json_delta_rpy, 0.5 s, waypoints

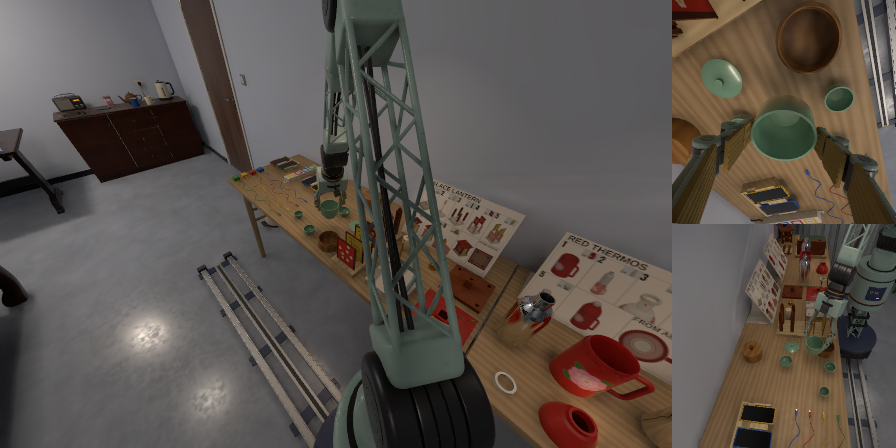R 738 -457 170, 33 -22 -92, 54 84 0, 91. Camera 42 152 825, 56 -52 -64, -68 -73 0

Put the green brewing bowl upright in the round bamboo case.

{"arm": {"position": {"x": -83.3, "y": 78.4, "z": -32.1}, "rotation": {"roll": 0.9, "pitch": 1.3, "yaw": 1.9}, "grip": 0.49}}
